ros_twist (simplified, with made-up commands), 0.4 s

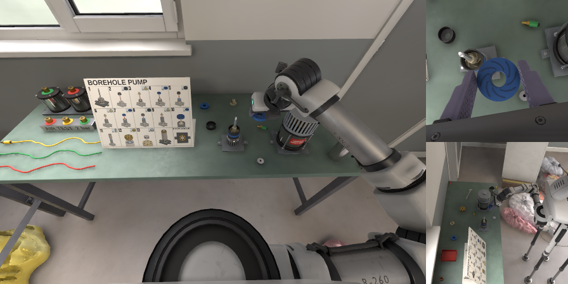R 667 -169 238, 55 3 -83, 4 -100 0, 51. Base. Camera 246 -2 597, 63 -1 -77, -2 -100 0

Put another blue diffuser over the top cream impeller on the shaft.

twist: {linear: {x: 0.016, y: 0.159, z: -0.060}, angular: {x: -0.01, y: -0.02, z: -0.45}}
gripper: {position: 0.041}
cmd_vel: {linear: {x: 0.000, y: 0.001}, angular: {z: 0.001}}
